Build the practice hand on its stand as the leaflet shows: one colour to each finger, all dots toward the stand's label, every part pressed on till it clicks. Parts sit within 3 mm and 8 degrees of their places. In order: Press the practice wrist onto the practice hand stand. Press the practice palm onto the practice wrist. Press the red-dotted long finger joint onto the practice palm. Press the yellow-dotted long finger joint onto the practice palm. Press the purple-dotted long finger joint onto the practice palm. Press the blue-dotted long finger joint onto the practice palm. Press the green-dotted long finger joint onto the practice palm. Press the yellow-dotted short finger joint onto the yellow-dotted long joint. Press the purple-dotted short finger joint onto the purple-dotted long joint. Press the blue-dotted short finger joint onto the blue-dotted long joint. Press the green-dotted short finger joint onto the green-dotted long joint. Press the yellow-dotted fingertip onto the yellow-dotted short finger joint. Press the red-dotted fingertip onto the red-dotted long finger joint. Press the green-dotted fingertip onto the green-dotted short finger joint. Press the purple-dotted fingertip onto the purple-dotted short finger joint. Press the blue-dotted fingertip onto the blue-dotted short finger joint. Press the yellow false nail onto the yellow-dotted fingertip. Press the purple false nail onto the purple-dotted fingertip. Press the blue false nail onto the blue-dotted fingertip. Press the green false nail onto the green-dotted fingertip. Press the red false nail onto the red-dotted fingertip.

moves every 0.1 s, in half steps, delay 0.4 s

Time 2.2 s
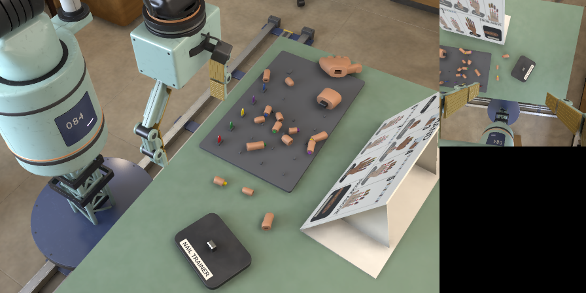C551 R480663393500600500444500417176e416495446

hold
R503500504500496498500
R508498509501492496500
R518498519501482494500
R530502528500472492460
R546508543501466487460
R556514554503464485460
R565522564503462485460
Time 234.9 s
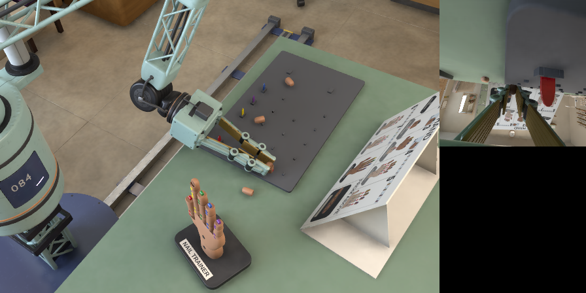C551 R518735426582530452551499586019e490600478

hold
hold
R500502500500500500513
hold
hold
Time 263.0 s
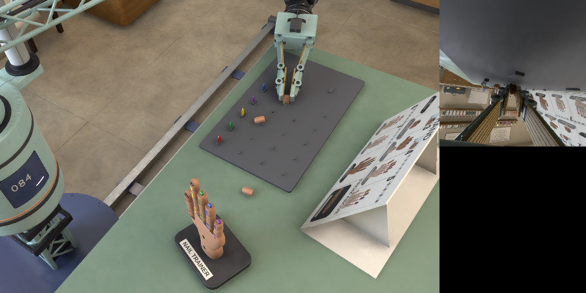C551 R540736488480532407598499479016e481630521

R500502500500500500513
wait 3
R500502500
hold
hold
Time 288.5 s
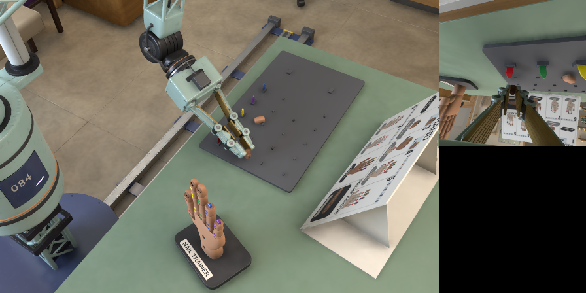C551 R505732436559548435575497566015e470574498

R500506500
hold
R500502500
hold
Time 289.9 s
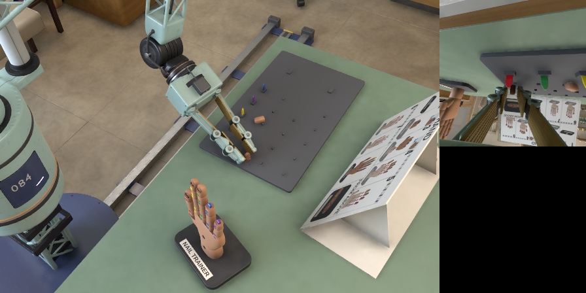C551 R505735436559548435575497566028e472578499

R490490512
R482484520502500502500
R477480525504502501500
R480480521513502501500
R489484515523502503500
R496488503534504505500
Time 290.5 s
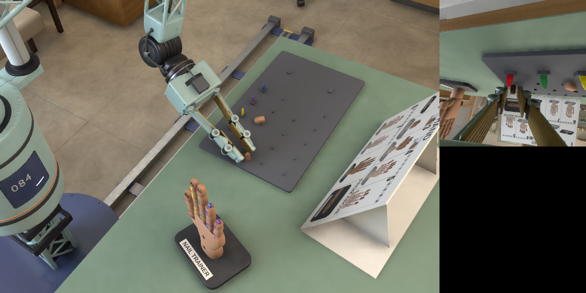C551 R504734438559548435575497566028e470576501

R500490500538504504500
R503492495542504505500
R501492496542502505500
R503490493544502505500
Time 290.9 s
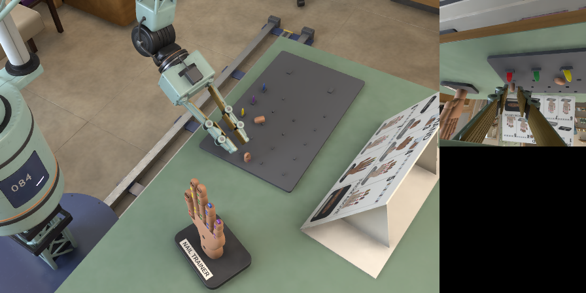C551 R501730442558555440576490565028e464564496

R503492495544504505500
R503492493544506505500
R503490495544506505500
R503490493544506503500
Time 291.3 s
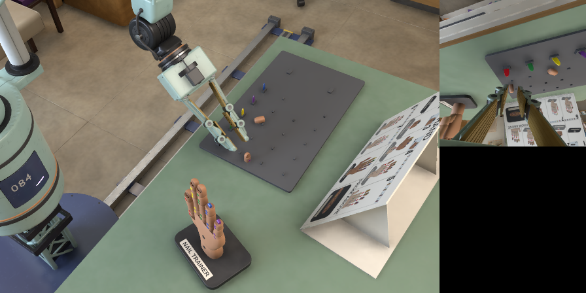C551 R501729441555571456578475557028e458549478

R503492493542506504500
R503494493542508505500
R504494491540510506500
R503492487538512506500
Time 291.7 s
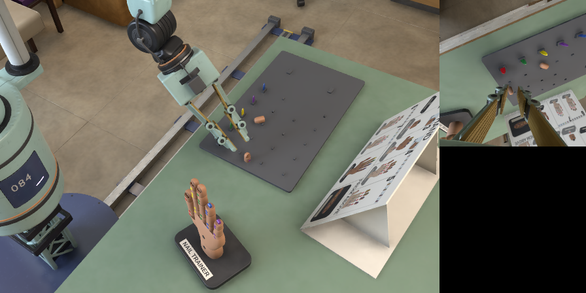C551 R501727441552582475581462544028e453539458

R503492487536512505500
R501492485534514505500
R503494487532514508500
R505494487530514508500
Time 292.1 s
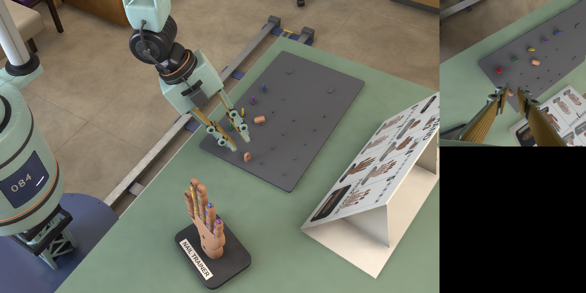C551 R502726439548587494585455527028e449534442

R505492485526516507500
R503492485524516507500
R505492487524516507500
R507492486522516508500
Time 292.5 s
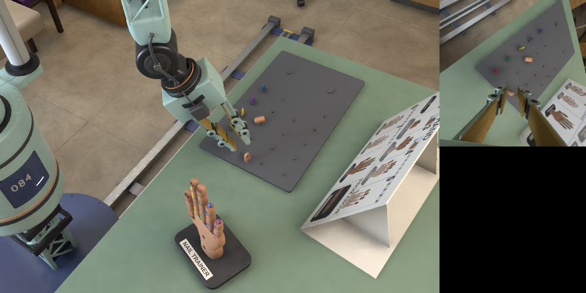C551 R502724437544589508589455508028e447532430

R506492489520516510500
R506490489520518510500
R505492487519518510500
R504492489519518510500
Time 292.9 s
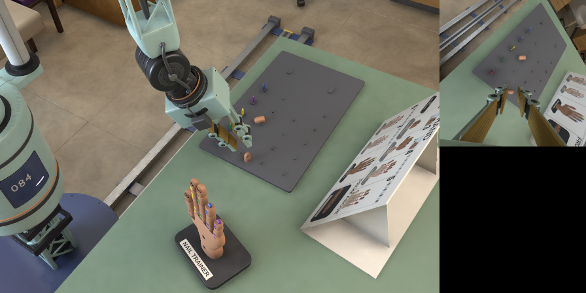C551 R503723434541589518591460489028e445531422

R504492489517518511500
R502492489517518513500
R502492491515518513500
R502494491513518514500
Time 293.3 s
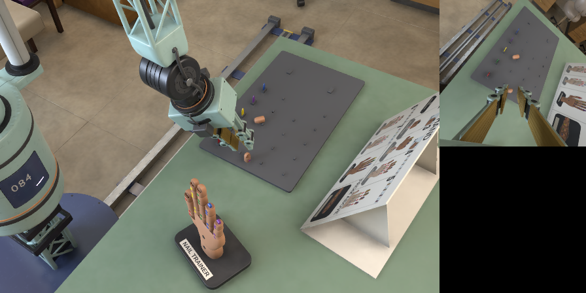C551 R504721432537589525591469473028e443531417

R503494493513518514500
R502494491512518516500
R502496491512518518500
R503496495510518518500
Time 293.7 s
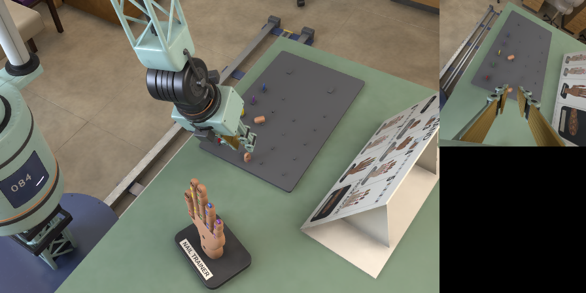C551 R505719429533590530589481458028e442531413

R503498495508518519500
R502496498506518517500
R502500498504518518500
R504512501502516518500
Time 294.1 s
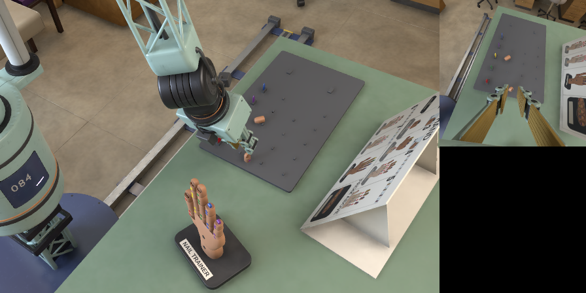C551 R505718428527590534584496446028e442531411

R509528504501514514500
R509528504500508508500
R503520505
R503510504500502500500
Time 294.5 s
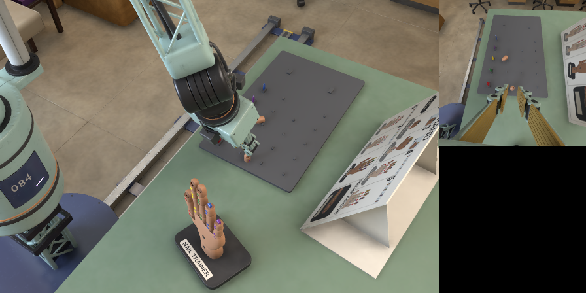C551 R506718427519592534576508435028e444533411

R502506502
R502502500500500500500
R500500500
hold
